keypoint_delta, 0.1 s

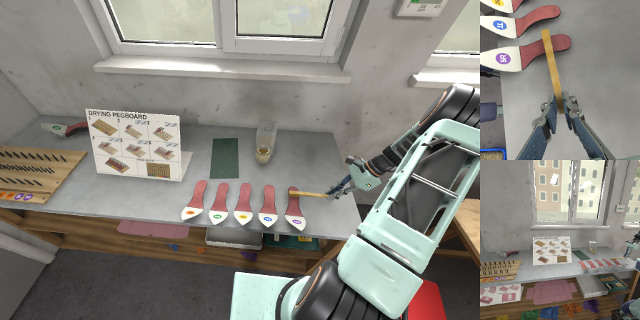R 380 707 427, -47 88 -2, 12 9 99, 13. Base. Head 6 49. Camera 758, 0 75 66, 100 0 0

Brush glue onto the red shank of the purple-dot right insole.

R501501507500500501499500491 B500500500 E499500
